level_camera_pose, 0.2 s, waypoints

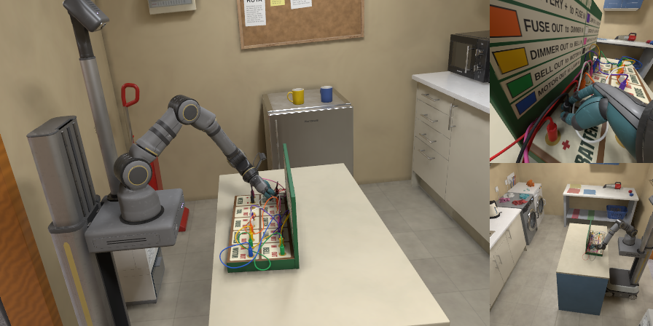R 52 709 1395, 65 76 4, 5 1 -100, 0, tips 17 35 103, 24 50 107, 5 38 53. Base. Camera 756, -3 37 93, 100 9 0
R513677599565576504505501400000t500500500i500500500m500500500 B500500500

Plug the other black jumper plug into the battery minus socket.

R513679599564577504505500400000t497512495i493481492
